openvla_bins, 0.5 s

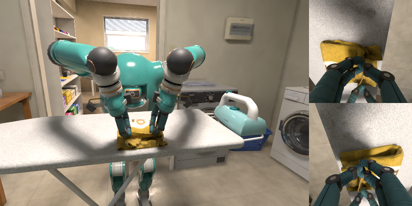R -93 94 551, 16 84 52, -17 -49 85, 0, tips 0 -3 144, 12 6 147, -12 -4 144. L 3 88 569, -28 85 44, 12 48 -87, 0, tips 0 3 145, 12 -5 146, -12 0 145. Camera 1165, 2 -96 -28

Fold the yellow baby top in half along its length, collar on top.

128 128 124 128 128 128 15 128 100 141 128 153 137 128 155 137 129 128 124 128 128 128 15 128 158 141 128 104 137 128 103 137
